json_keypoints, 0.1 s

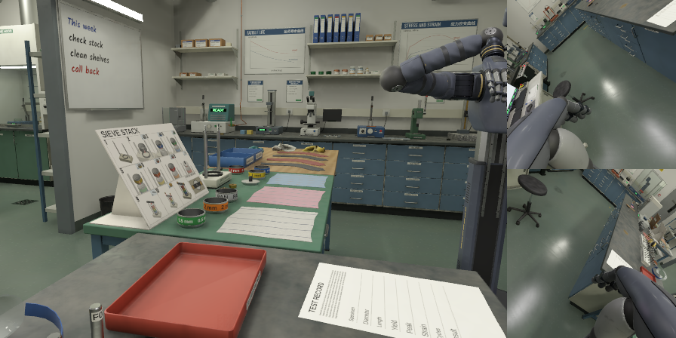R 411 -190 1182, 0 0 -100, 100 0 0, 96, tips 15 -12 123, 21 106 124, 4 106 125, -13 107 122, -28 104 102. L 441 180 1182, 0 0 -100, -100 0 0, 96, tips 15 12 123, 21 -106 124, 4 -106 125, -13 -107 122, -28 -104 102. Base. Camera 1664 -642 1150, -95 -25 -18, -26 97 1
{"right": {"points": [410.9, -189.8, 1301.9, 352.7, -189.7, 1182.0, 468.7, -189.7, 1181.8], "thumb": [14.9, -12.0, 123.1], "index": [21.1, 105.6, 124.2], "middle": [3.9, 106.3, 125.3], "ring": [-12.5, 106.7, 121.6], "little": [-28.1, 104.4, 102.2]}, "left": {"points": [441.2, 179.8, 1302.3, 383.0, 179.7, 1182.4, 499.0, 179.8, 1182.2], "thumb": [15.1, 12.0, 123.1], "index": [21.1, -105.7, 124.2], "middle": [4.0, -106.2, 125.3], "ring": [-12.5, -106.9, 121.5], "little": [-28.1, -104.4, 102.2]}, "base": [0.0, 0.0, 0.000]}

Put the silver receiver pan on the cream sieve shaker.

{"right": {"points": [409.7, -189.7, 1302.3, 351.6, -189.6, 1182.3, 467.6, -189.6, 1182.3]}, "left": {"points": [439.9, 179.9, 1302.8, 381.9, 179.8, 1182.8, 497.9, 179.8, 1182.8]}, "base": [54.3, 0.0, 0.000]}
